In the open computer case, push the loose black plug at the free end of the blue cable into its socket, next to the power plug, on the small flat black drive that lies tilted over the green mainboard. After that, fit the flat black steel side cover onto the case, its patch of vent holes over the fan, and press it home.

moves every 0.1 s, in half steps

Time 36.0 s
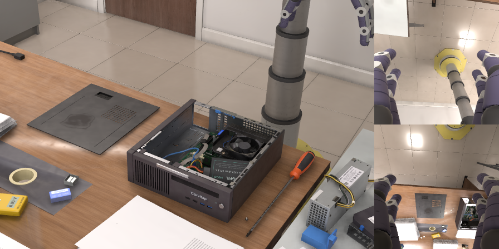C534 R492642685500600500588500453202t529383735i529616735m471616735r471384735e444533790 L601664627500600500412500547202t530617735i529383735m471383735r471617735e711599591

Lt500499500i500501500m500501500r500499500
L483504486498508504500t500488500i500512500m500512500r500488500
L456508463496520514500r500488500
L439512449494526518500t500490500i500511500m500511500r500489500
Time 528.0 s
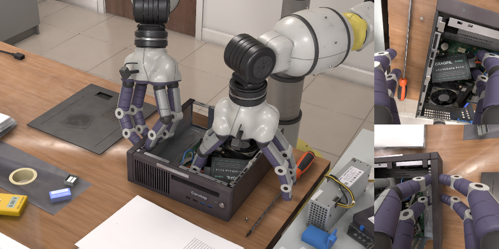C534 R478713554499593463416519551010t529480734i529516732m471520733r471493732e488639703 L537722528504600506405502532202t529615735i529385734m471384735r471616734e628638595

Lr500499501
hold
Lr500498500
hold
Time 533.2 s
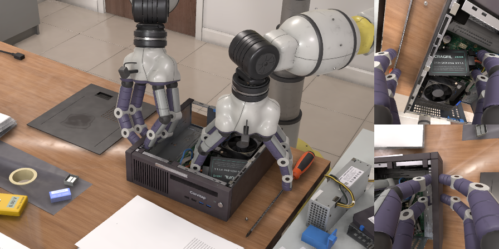C534 R477713554499593463416519551010t529481734i529516732m471520733r471493732e488639703 L537722534500600507401499516202t529615735i529385734m471384735r471615735e636641592

L498498494499510498500
L498496494499510498500
L499496493500510500500
L498496491500510500500r500508497
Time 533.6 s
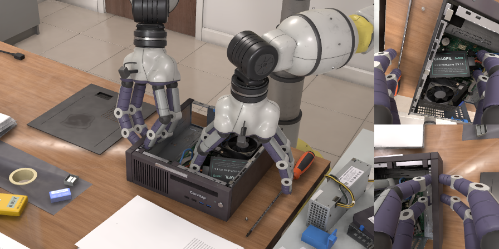C534 R477713554499593463416519551010t529481734i529516732m471520733r471493732e488639703 L537722532501600507403500523202t529615735i529385734m471384735r471618733e634640593

L498496494500508500500r500507498
L499498498500506500500r500505498
Lt501500500r500504499
L498502501r500503499
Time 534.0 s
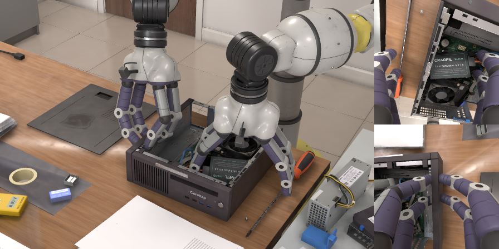C534 R477713554499593463416519551010t529481734i529516732m471520733r471493732e488639703 L537722531502600507403500525202t530616734i529385734m471384735r471619733e632640593

L498502501500504500500r500502499
L498502501r500502499
L498502501r500501499
Ri501461478m501462480r501531483 Lr500501500
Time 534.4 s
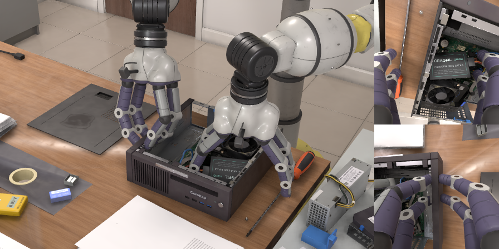C534 R478713554499593463416519551010t529481734i529516732m471520732r471493732e488639703 L537722531501600507403500526202t530616734i529385734m471384735r471618734e632640593

Lr500501500
Lr500501500
Lt499499500r500501500
Lr500500499
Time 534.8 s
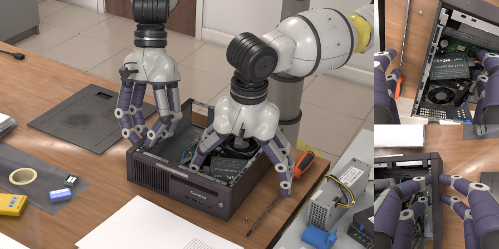C534 R478713554499593463416519551010t529481734i529516732m471520732r471493732e488639703 L537722531501600507404500526202t529615734i529385734m471384735r471617734e632640593

Lr500500499
L500502503r500500499
Lr500501500
L498500501r500500501
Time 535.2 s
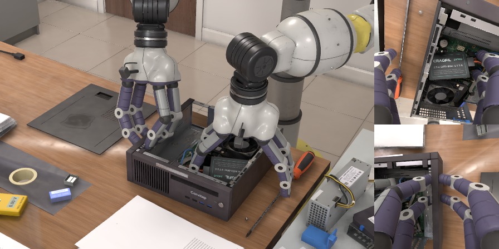C534 R478713554499593463416519551010t529481734i529516732m471520732r471493732e488639703 L536722531501600507403500526202t529615734i529385734m471384735r471616734e632640593

L498500501t500501500
L497502503
hold
hold
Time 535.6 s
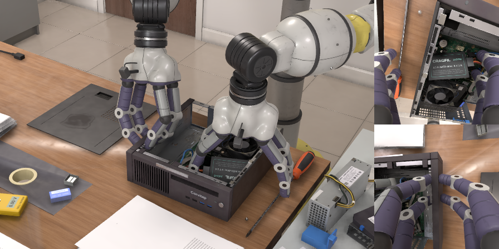C534 R478713554499593463416519551010t529481734i529516732m471520732r471493732e488639703 L536722531501600507403499526202t529615735i529385734m471384735r471615735e631640594

Lt501501500
Lr500502499
L500502503
L500504503
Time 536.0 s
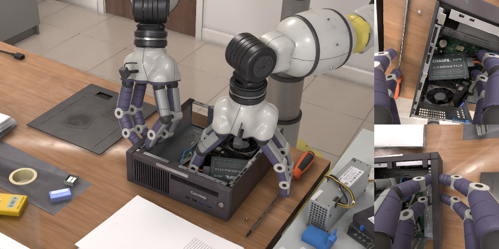C534 R478713554499593463416519551010t529481734i529516732m471520732r471493732e488639703 L536722531501600507403499526202t530615735i529385734m471384735r471614735e631640594

L501504502t500501500r500503499
L503502500
hold
L503502500
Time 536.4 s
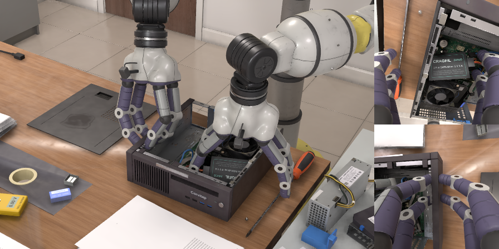C534 R478713554499593463416519551010t529481734i529516732m471520732r471493732e488639703 L536723531501600507404499526202t530616735i529385734m471384735r471615735e632640594

hold
L504502502r500502499
Lt499499500
L504500502
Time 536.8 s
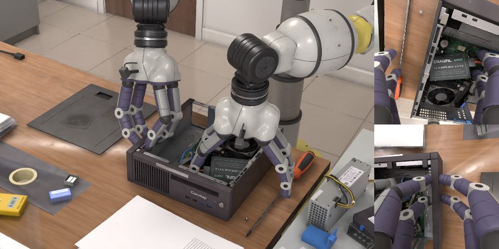C534 R478713554499593463416519551010t529480734i529516732m471520732r471493732e488639703 L537723531501600507403499526202t529617734i529385734m471384735r471616734e632640593

L503500500t499498500
L503500500
Ri501461478m501462480r501531484 Lt500498501
Ri501461478m501462480r501531484 Lt500497501
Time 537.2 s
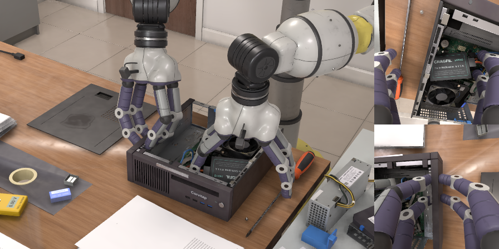C534 R478713554499593463416519551010t529480734i529516732m471520732r471493732e488639703 L537723531501600507403499526202t529616734i529385734m471384735r471617734e633640593

Ri501461477m501462479r501531483 Lr500499500
Rt500530486i501461478m501462480r501531483
hold
L504502502t501498501
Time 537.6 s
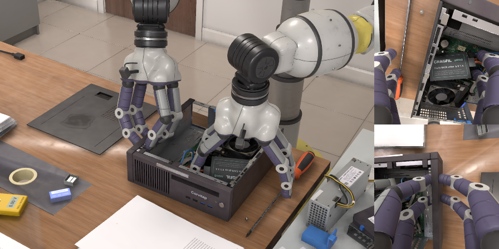C534 R478713554499593463416519551010t528480735i529516732m471520732r471493732e488639703 L537723531501600507404499526202t529615734i529385734m471384735r471616734e633640593

hold
Lr500499501
L506502501
hold
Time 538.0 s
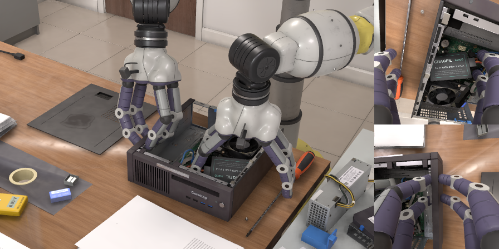C534 R478713554499593463416519551010t528480735i529516732m471520732r471493732e488639703 L538723531501600507404499526202t530616735i529385734m471384735r471617734e633640593

L506502501r500498501
L506502501
hold
L507502499r500497501
